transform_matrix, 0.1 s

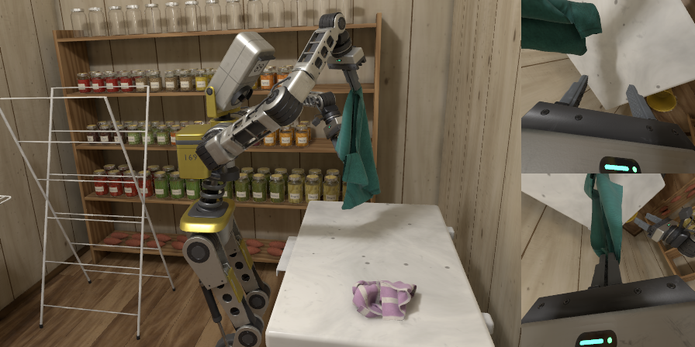R 480 -103 1369, 34 36 -87, -73 68 -1, 2. L 463 112 1102, 34 -40 -85, -40 76 -52, 70. Base. Camera 388 -1528 1535, -14 94 -30, 99 13 -4
right matrix: -0.589 -0.734 0.338 0.480 -0.641 0.679 0.358 -0.103 -0.492 -0.006 -0.870 1.369; gripper: 0.002
left matrix: -0.850 -0.401 0.341 0.463 -0.517 0.756 -0.400 0.112 -0.097 -0.517 -0.851 1.102; gripper: 0.070
base: 0.000 0.000 0.000

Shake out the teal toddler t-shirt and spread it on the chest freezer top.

right matrix: -0.632 -0.685 0.362 0.482 -0.598 0.729 0.333 -0.105 -0.492 -0.006 -0.870 1.369; gripper: 0.000
left matrix: -0.814 -0.503 0.291 0.461 -0.578 0.658 -0.483 0.110 0.052 -0.561 -0.826 1.103
